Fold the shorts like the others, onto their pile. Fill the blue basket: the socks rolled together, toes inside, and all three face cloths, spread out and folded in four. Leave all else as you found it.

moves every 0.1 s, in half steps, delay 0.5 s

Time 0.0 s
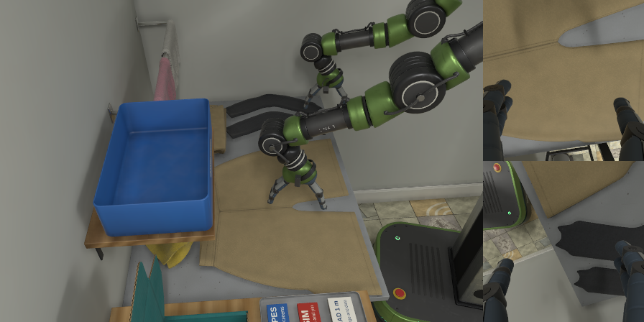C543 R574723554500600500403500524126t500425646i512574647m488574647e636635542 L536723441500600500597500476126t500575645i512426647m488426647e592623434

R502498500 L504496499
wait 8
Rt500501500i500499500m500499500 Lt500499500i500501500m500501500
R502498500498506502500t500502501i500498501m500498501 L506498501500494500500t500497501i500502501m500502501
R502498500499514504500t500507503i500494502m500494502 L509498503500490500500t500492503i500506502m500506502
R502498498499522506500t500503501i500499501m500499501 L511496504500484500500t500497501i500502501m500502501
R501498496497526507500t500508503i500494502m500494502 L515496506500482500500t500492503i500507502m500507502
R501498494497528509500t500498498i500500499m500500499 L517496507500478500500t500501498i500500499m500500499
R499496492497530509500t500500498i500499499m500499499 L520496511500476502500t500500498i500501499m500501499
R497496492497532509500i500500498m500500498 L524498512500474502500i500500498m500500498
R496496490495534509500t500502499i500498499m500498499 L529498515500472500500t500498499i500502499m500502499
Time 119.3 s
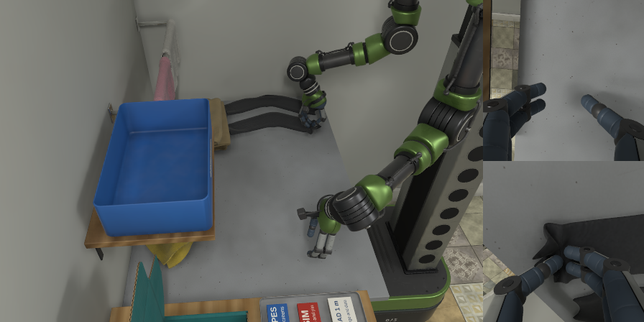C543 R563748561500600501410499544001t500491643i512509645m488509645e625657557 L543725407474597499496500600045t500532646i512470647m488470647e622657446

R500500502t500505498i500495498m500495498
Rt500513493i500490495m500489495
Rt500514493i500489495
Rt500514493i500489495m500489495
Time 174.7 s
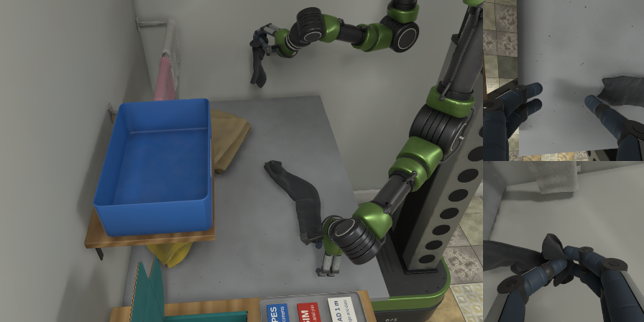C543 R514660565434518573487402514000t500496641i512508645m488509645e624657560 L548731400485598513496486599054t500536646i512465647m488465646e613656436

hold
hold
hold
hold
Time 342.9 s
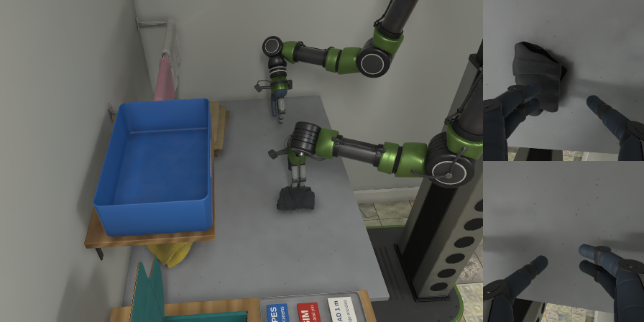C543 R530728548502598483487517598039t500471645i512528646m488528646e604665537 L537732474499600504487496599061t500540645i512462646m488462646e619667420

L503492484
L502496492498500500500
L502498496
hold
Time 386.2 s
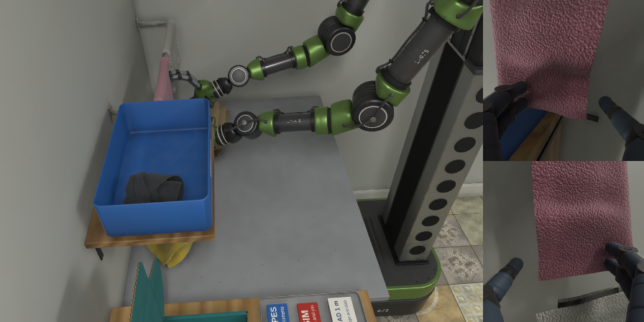C543 R440687529411471465531405501105t500438645i512561647m488560647e577659562 L444686482405469499469595499091t500555646i512447647m488447647e584660465

Re500512500 Le502512500
Re504520500 Le502520498
Re506530502 Le504530498
Re506534502 Le506532498
Re508538502 Le506538498
Re508542502 Le506542498
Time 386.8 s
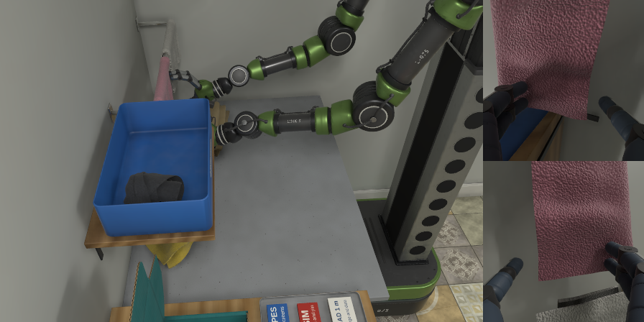C543 R440686529411471465531405501105t500438645i512561647m488560647e577659562 L444686482405469499469595499091t500555646i512447647m488447647e584660465

Re508548502 L502496500e506546498
Re506552502 L502496500e506550498
Re506556502 Le506554498
Re506558502 Le504556498
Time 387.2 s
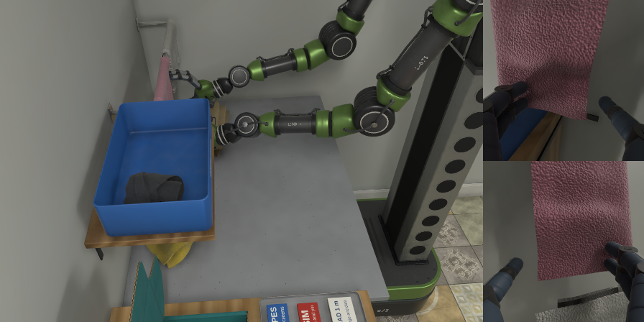C543 R440687529411471465531405501105t500438645i512561647m488560647e578665562 L444686482405469499469595499091t500555646i512447647m488447647e585666465

Re504558500 Le502558498
R502496500e502558500 Le500558500
Re500558500 Le500558500
Re498558500 Le498556500
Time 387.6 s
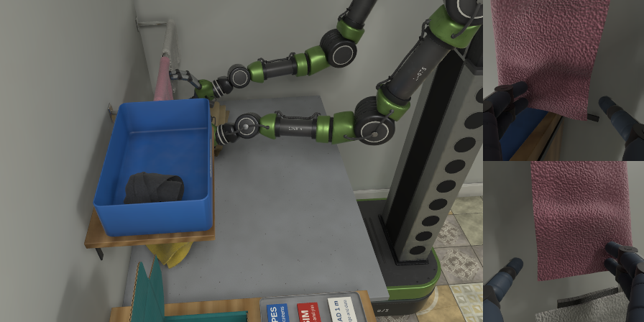C543 R440686529411471465531405501105t500438645i512561647m488560647e580673563 L444686482405469499469595499091t500555646i512447647m488447647e587674465

Re498556500 Le496556500
Re496554498 Le494554500
Re494554498 Le494554500
Re494554498 Le492554500
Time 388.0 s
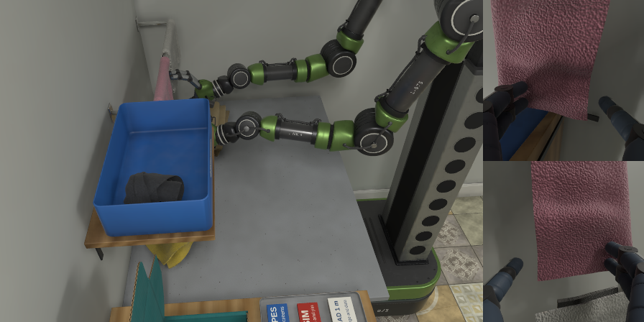C543 R440686529411471465531405501105t500438645i512561647m488560647e581682563 L444686482405469499469595499091t500555646i512447647m488447647e588683465

Re492554498 Le492554500
Re492550498 Le490550501
R502498500e492546498 Le490546501
Re492538498 Le490538501
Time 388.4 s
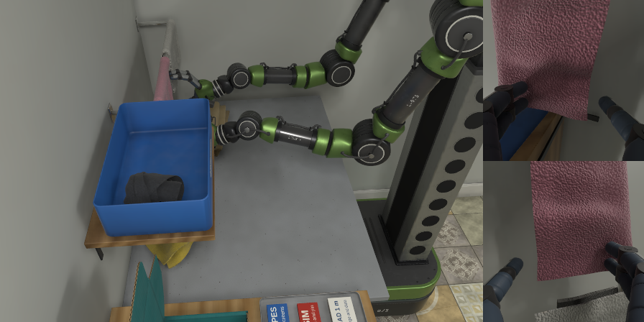C543 R440686529411471465531405501105t500438645i512561647m488560647e581691563 L444686482405469499469595499091t500555646i512446647m488447647e588692465

R504500500e492532498 L502500500e492532500
Re494526498 Le492526500
hold
R502500500e494516498 L502500500e494516500
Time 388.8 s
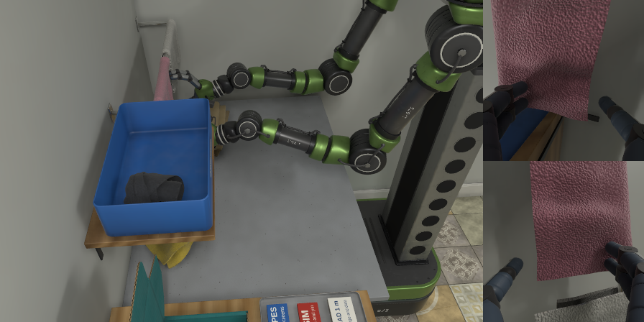C543 R440686529411471465531405501105t500438645i512561647m488560647e580700563 L444686482405469499469595499091t500555646i512447647m488447647e587701465

hold
hold
hold
hold
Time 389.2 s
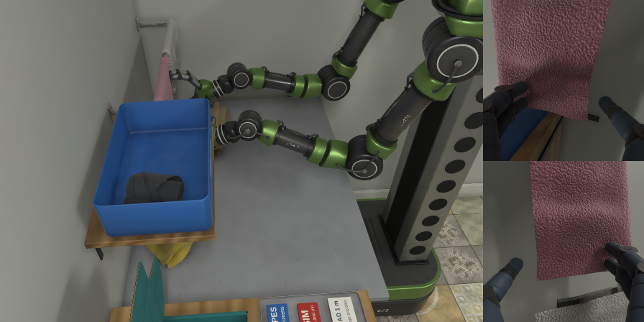C543 R440686529411471465531405501105t500438645i512561647m488560647e579705562 L444686482405469499469595499091t500555646i512447647m488447647e586706465

R502502500500502508500t500504500i500497500m500497500 L502502500498502508500t500498500i500502500m500502500
R502506500499504516500t500504501 L502506498497504514500t500496500i500503500m500503500
R504514498497504524500t500513501i500490501m500490501 L502512498495506524500t500498500
R506518498496506528500t500505500i500495500m500495500 L502516496496508528500t500495500i500504500m500504500
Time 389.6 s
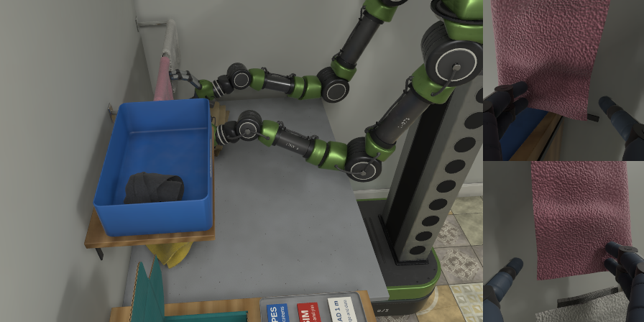C543 R440686529411471465531405501105t500438645i512561647m488560647e579706562 L444686482405469499469595499091t500555646i512447647m488447647e585707465

R506522498496506530500t500503499i500495500m500495500 L502522496494508532500t500487500i500510500m500510500
R506522500496506532500t500503499i500493499m500496499 L502520496494508532500t500496500i500505500m500505500
R506520500496506530500t500504500i500496500m500496500 L502518498494508530500t500499500i500502500m500502500
R506514500496506526500t500505500i500495500m500495500 L502512500496508526500t500494500i500506500m500506500
R504504500497504518500t500505500i500494500m500495500 L502504502t500498500i500501500m500501500
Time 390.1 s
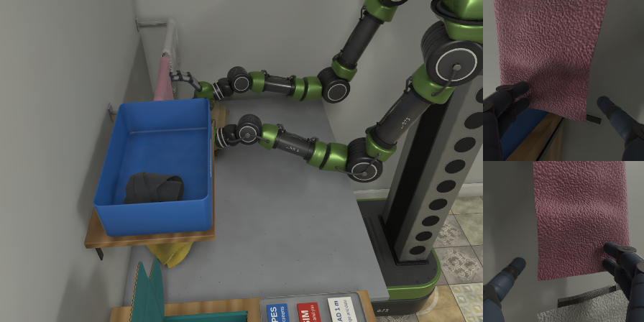C543 R440687529413463467539408501092t500446646i512555647m488555647e580706562 L444687481408461502461592498086t500552646i512449647m488449647e586707464

R502494500t500505500i500495500m500495500 L500496500t500493499i500505500m500505500
R500484500t500505500i500495500m500495500 L498484500t500498500i500502500m500502500
R498478500t500505500i500495500m500495500 L498478500t500498500i500503500m500503500
R496472500t500505500i500495500m500495500 L496472500t500497500i500503500m500503500
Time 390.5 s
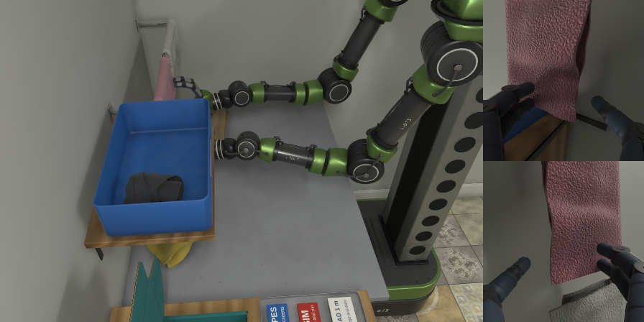C543 R441691529420448471554416502083t500450645i512549646m488550646e580707562 L444690481416446507446584497074t500546646i512455647m488455647e586707463

R496472500i500497500m500497500 L496470500t500498500i500504500m500504500
R496474500t500512499i500491500m500491500 L496474500t500496500
R498480498t500502500i500499500m500499500 L498480500t500499500
Rt500510498i500492499m500492499 L500488500
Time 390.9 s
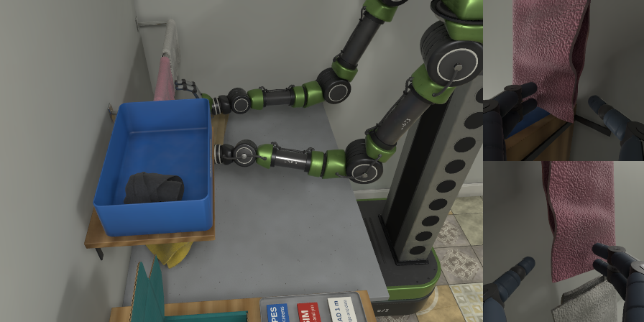C543 R441690529423443472559419502071t500456645i512543647m488544647e580706561 L444689481419442509441581498064t500540645i512459647m488459647e585707463

Rt500497500i500501500m500499500 Lt500501500
R502496500m500500501
Rt500495501m500502500
Rm500501500
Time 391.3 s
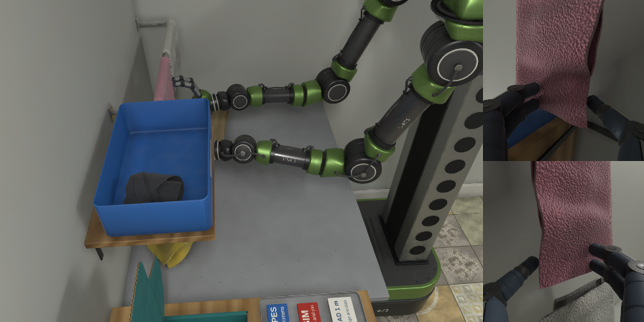C543 R440686529423443472559419502056t500464645i512537647m488538647e579706561 L443685481419442509441581498058t500537646i512463647m488463647e584707463

hold
hold
hold
hold
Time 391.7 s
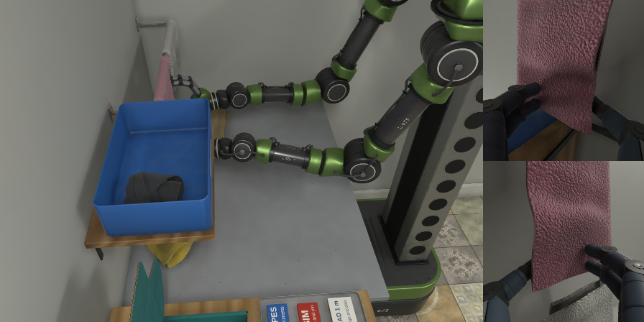C543 R440685529423443472559419502056t500463645i512536646m488536647e578706561 L443684481419442509441581498058t500538646i512463647m488463647e584706463

hold
hold
hold
hold
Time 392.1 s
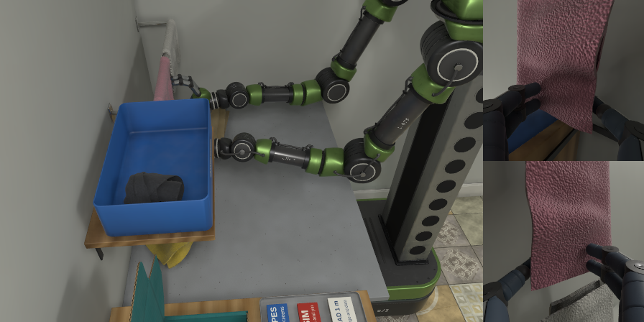C543 R440685529423443472559419502058t500462645i512537647m488537647e578706561 L443684481419442509441581498058t500538646i512463647m488463647e584706463

R502500500t500502500i500498500m500498500 L502500500t500498500i500502500m500502500
R502502500t500504500i500497500m500497500 L504502500t500495499i500504499m500504499
R504504500t500513498i500490499m500490499 L504504500t500486497i500510498m500510498
R504504500t500522494i500483496m500483496 L504504500t500477494i500517496m500517496
R504504500t500525492i500479495m500479495 L502504500t500476493i500520496m500520496
R504504500t500521493i500482495m500482495 L502504500t500481494i500518496m500518496
R504506500t500510498i500489498m500489498 L502504500t500490498i500511499m500511499
R504508500t500502502i500496501m500492500 L504506500t500498502i500504501m500504501
R502508500t500498503i500500502m500493500 L504506500t500503504i500500502m500500502
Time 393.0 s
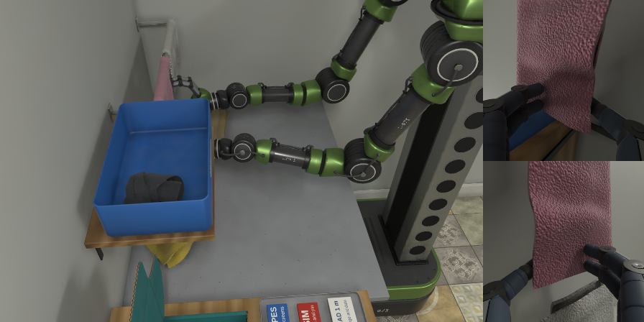C543 R440686529423443472559419502037t500474644i512528645m488528645e579706561 L443685481419442509441581498036t500525643i512472645m488472645e584707463

R502508500 L504506500t500504503
R502506500t500500501i500500501m500494499 L502506500t500505502i500498501m500498501
R504506500i500499501m500493499 L502506500t500507503i500495502m500495502
R504506500t500506498i500495499m500489497 Lt500507503i500496502m500496502
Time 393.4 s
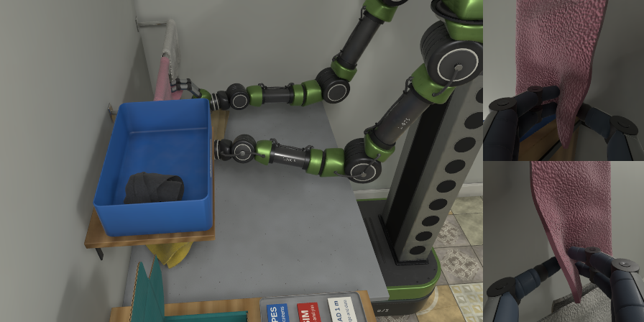C543 R440686529423443472559419502011t500488640i512514643m488520645e579706561 L443686481419442509441581498004t500509639i512487643m488487643e584707463

R504506500t500510497i500492498m500487496 L502504500t500502503i500500502m500500502
R502504500t500514494i500489496m500487495 L502504500t500496499i500504499m500504499
R500506500t500513494i500488495m500487495 L500504500t500485494i500511496m500511496
R498506500t500513494i500487495m500485494 L498504500t500477489i500518493m500518493
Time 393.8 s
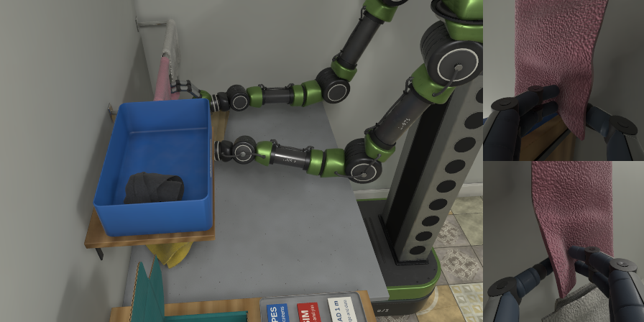C543 R440688529423443472559419502014t500486643i512515645m488519646e579706561 L443687481419442509441581498012t500514643i512485645m488485645e584707463

R496508500t500513494 L496506500
R496510500i500487495m500484494 L496508500
R496512500 L496510498i500513495m500514495
Rt500513493i500486494m500483493 Lm500515494
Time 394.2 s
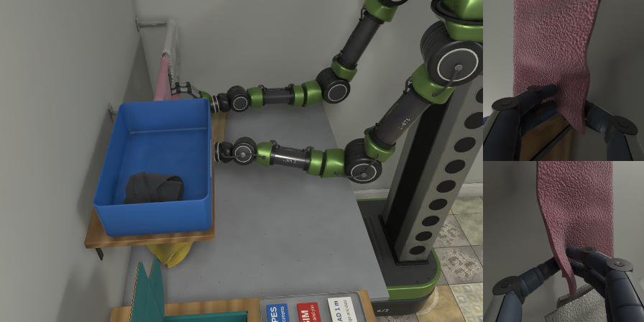C543 R440688529423443472559419502003t500492641i512511644m488513645e579706561 L443688481419442509441581498008t500512643i512487645m488487645e584707463

Li500514495
Rt500514493 Lt500485492i500514494
hold
Lt500485492m500514494
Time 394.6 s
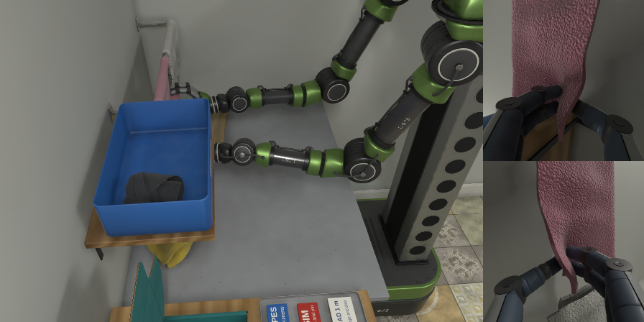C543 R440689529423442473560420502003t500493641i512511645m488514645e578705561 L443689481419441509441581498001t500508642i512490644m488489645e583706463

Ri500485494m500482493
hold
hold
hold
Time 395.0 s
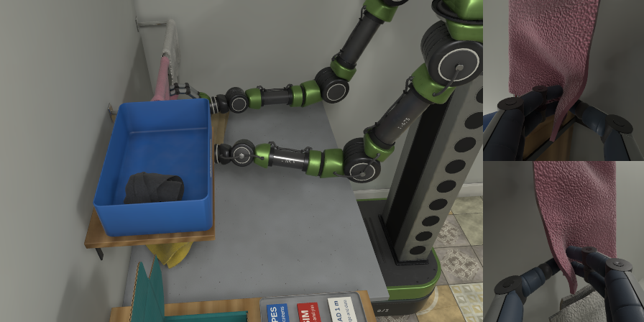C543 R439689529423442473560420502003t500493642i512511645m488514646e578705561 L442690481419442509441581498000t500508642i512491645m488491645e583706463

hold
Rt500514492m500481492
hold
hold
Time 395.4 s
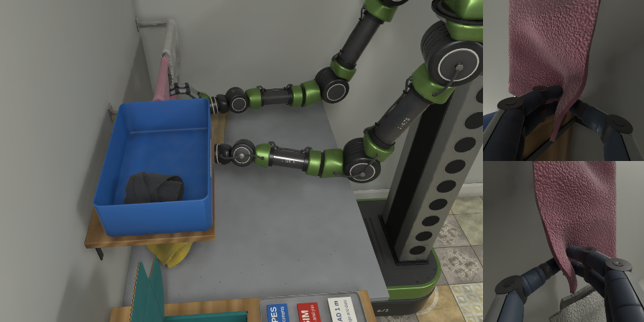C543 R439689529423442473560420502003t500493642i512511645m488514646e578705561 L442690481419442509441581498000t500508642i512491645m488491645e583706463

hold
hold
hold
R508506502 L508498502
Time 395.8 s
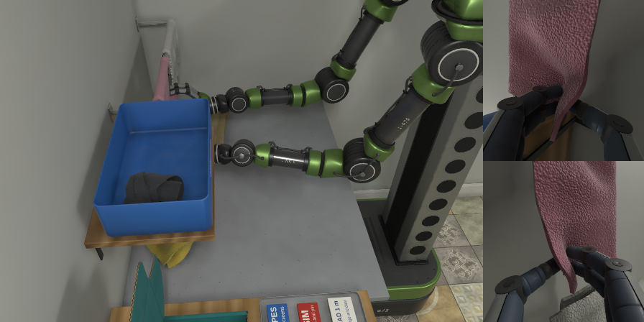C543 R439689529423442473560420502003t500493642i512511645m488514646e578705561 L442690481419442509441581498000t500508642i512491645m488491645e583706463

R516502501 L516496501
R528498502 L528492502
R540494502 L538488502
R548490501 L546488501
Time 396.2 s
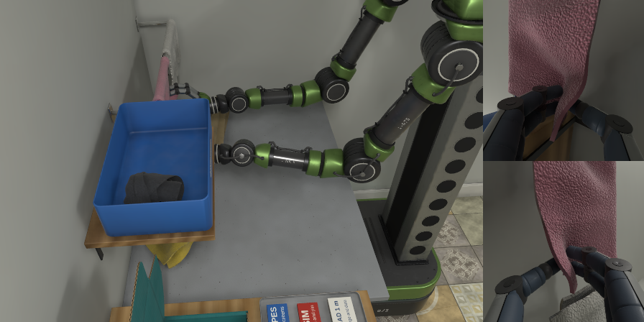C543 R439689529423442473560420502003t500493642i512511645m488514646e578705561 L442689481419442509441581498000t500508642i512491645m488491645e583706463

R550486503i500485494 L548488501
R544486501 L542490501
R534488502 L532492502
L520494501
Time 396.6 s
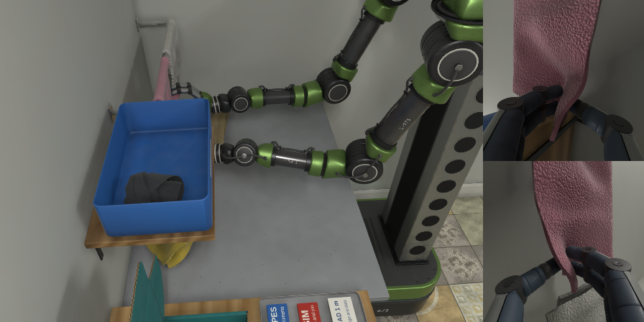C543 R442689529423443472559420502002t500493642i512511645m488513646e581707562 L446689481419442509441581498000t500508642i512491645m488491645e587708463

R512496501t500515492
hold
hold
hold
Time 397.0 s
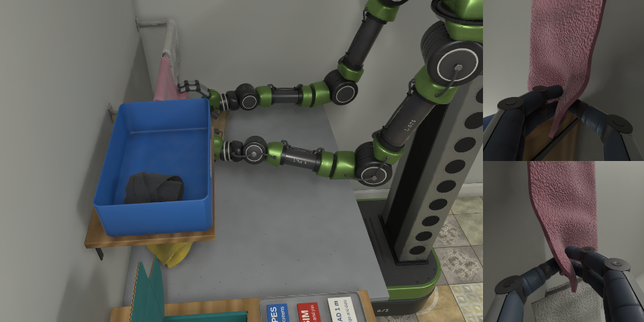C543 R449687529423443472559419502001t500493642i512510645m488512646e587709563 L452687482419442509442581498000t500507641i512491645m488491645e593710462

hold
hold
hold
R504498500t500513493i500487494m500484493
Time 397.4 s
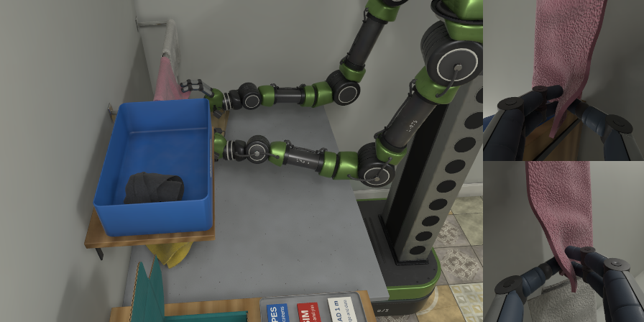C543 R450686529423443472559419502001t500493642i512510645m488512646e589709563 L453687482419442509441581498000t500507641i512491645m488491645e594710462

R504496500t500511495i500488495m500486494
R506494500t500507497i500492497m500490496
R508492500t500496501i500501500m500499499
R508490500t500489503i500507501m500505500
R508490500t500488504i500508501m500506501
R506492500t500488503i500508501m500508501
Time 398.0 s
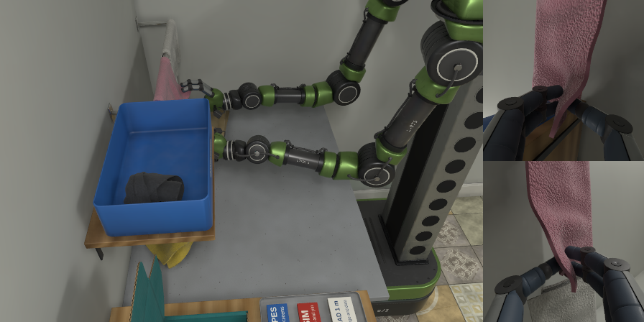C543 R451686529423443472559419502001t500493642i512510645m488512646e589709563 L453687482419442509441581498000t500507641i512491645m488491645e594710462

Rt500495501i500504501m500504501
R506498500t500499500
R506502502
R506506502
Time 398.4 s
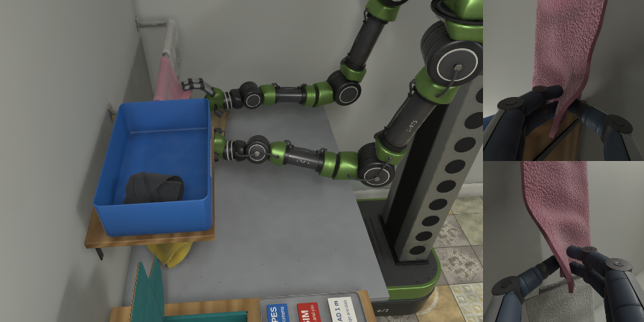C543 R452685529423443472559419502014t500484644i512515646m488515646e589710563 L453687482419442509441581498000t500507641i512491645m488491645e594710462

R506506502
R506506500
hold
hold
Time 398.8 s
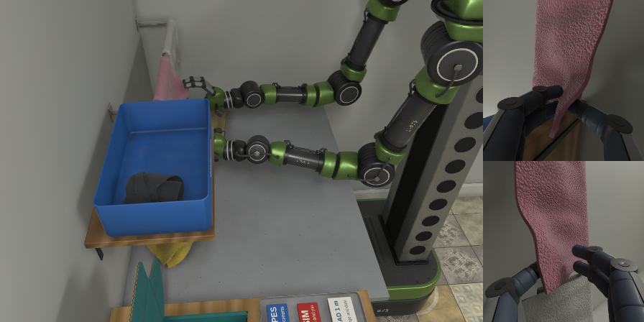C543 R452685529423443472559419502023t500479646i512519647m488519647e590710563 L453687482419442509441581498000t500507641i512491645m488491645e594710462

hold
hold
hold
hold
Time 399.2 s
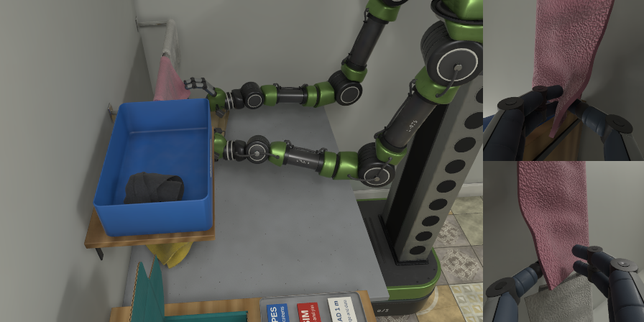C543 R453686529423443472559419502023t500479646i512519647m488519647e591710563 L453687482419442509441581498000t500507641i512491645m488491645e594710462

R500500500
hold
hold
hold
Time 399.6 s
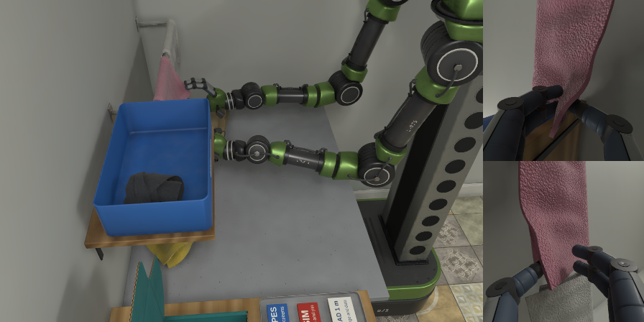C543 R453686529423443472559419502023t500479646i512519647m488519647e591710563 L453687482419442509441581498000t500507641i512491645m488491645e594710462

hold
hold
hold
hold
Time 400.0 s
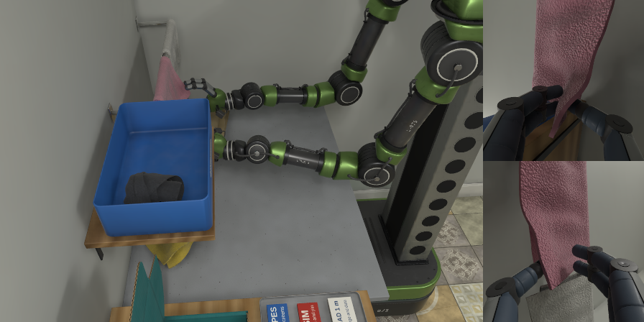C543 R453686529423443472559419502023t500479646i512519647m488519647e590710563 L453687482419442509441581498000t500507641i512491645m488491645e594710462

hold
hold
hold
hold
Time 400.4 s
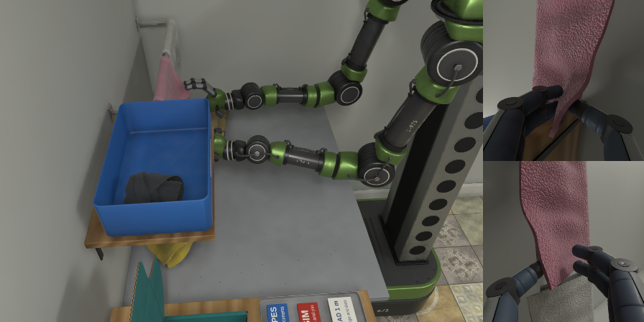C543 R452686529423443472559419502023t500479646i512519647m488519647e590710563 L453687482419442509441581498000t500507641i512491645m488491645e594710462

hold
hold
hold
hold
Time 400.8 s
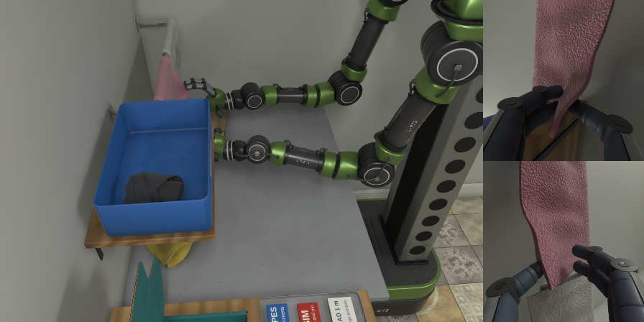C543 R452686529423443472559419502023t500479646i512519647m488519647e590710563 L453687482419442509441581498000t500507641i512491645m488491645e594710462

hold
hold
hold
hold
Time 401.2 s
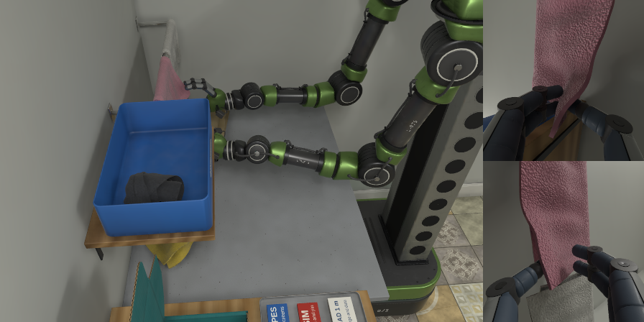C543 R452686529423443472559419502023t500479646i512519647m488519647e590710563 L453687482419442509441581498000t500507641i512491645m488491645e594710462

hold
hold
hold
hold
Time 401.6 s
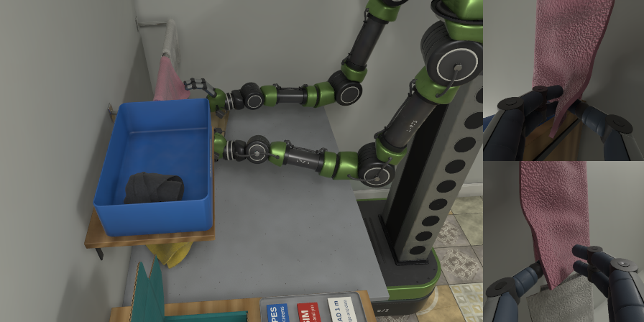C543 R452686529423443472559419502023t500479646i512519647m488519647e590710563 L453687482419442509441581498000t500507641i512491645m488491645e594710462

hold
hold
hold
hold
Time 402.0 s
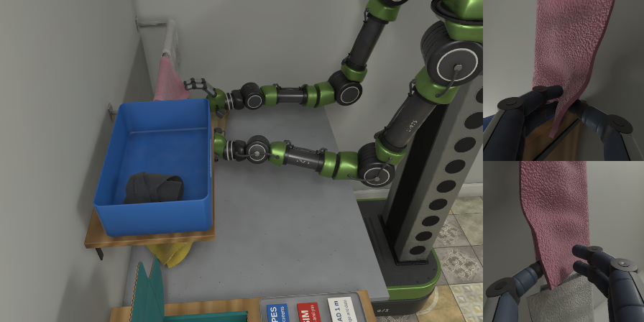C543 R452686529423443472559419502023t500479646i512519647m488519647e590710563 L453687482419442509441581498000t500507641i512491645m488491645e594710462

hold
hold
hold
hold
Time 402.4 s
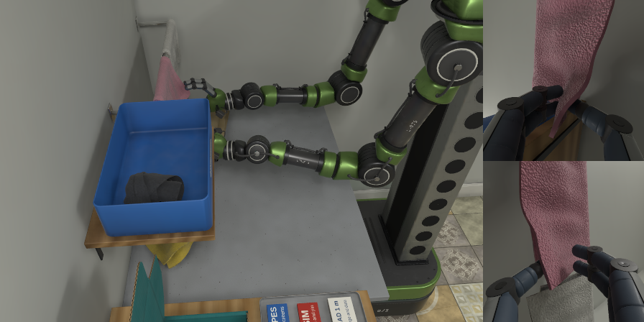C543 R452686529423443472559419502023t500479646i512519647m488519647e590710563 L453687482419442509441581498000t500507641i512491645m488491645e594710462

hold
hold
hold
hold
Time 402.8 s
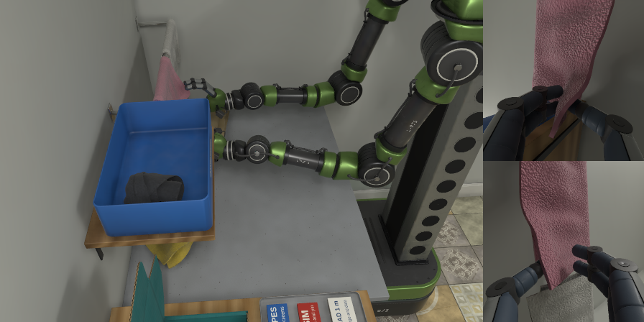C543 R452686529423443472559419502023t500479646i512519647m488519647e590710563 L453687482419442509441581498000t500507641i512491645m488491645e594710462

hold
hold
R502502500t500501500i500499500
R502504500t500505499i500495499m500496499
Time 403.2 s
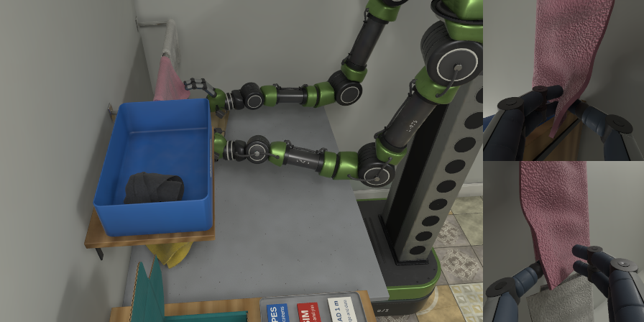C543 R452686529423443472559419502023t500479646i512519647m488519647e590710563 L453687482419442509441581498000t500507641i512491645m488491645e594710462

R500506500t500503500i500496500m500496500
R498506500t500505500i500494500m500495500
R498504500t500504500i500495500m500496500
R498504500t500505500i500494500m500495500
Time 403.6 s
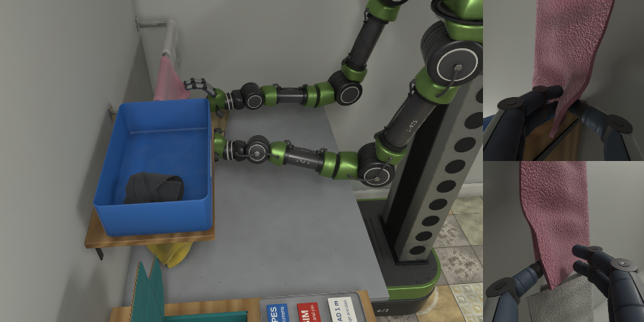C543 R452686529423443472559419502023t500480646i512519647m488519647e590710563 L453687482419442509441581498000t500507641i512491645m488491645e594710462

R498502500t500505500i500494500m500495500
R498502500t500504500i500495500m500495500
Rt500505500i500494500m500495500
Rt500505500i500494500m500495500
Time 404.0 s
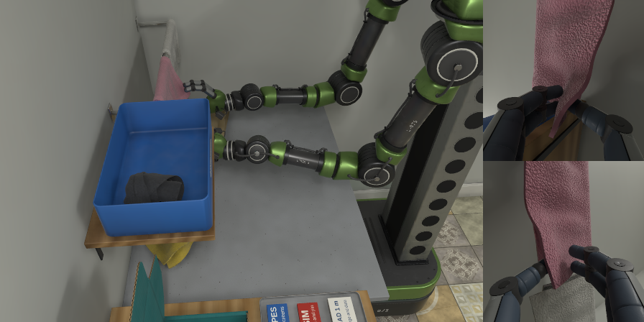C543 R452688529423443472559419502012t500485645i512514647m488515647e590710563 L453687482419442509441581498000t500507641i512491645m488491645e594710462

R502500500t500505500i500494500m500494500
Rt500501499i500492499m500493499
Rm500492499
Rt500507498i500493497m500495498
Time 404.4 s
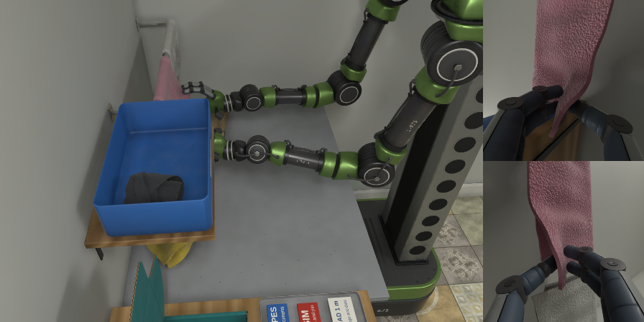C543 R451688529423443472559419502002t500489646i512508647m488510647e590710563 L453687482419442509441581498000t500507641i512491645m488491645e594710462

Rt500517493i500488494m500489495
Rt500526487i500482489m500483490
Rt500528484i500478487m500479488
hold
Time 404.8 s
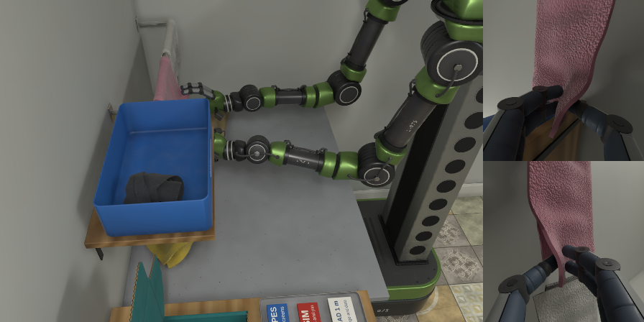C543 R451688529423443472559419502002t500487647i512505649m488507648e590710563 L453687482419442509441581498000t500507641i512491645m488491645e594710462

R504498500i500478488
R510496501500500496500 L508496500500500498500
R518492501500500494500 L518494501500500494500
R530488502499500490500 L532492502500500492500
R542484501501500488500 L544488503501500488500
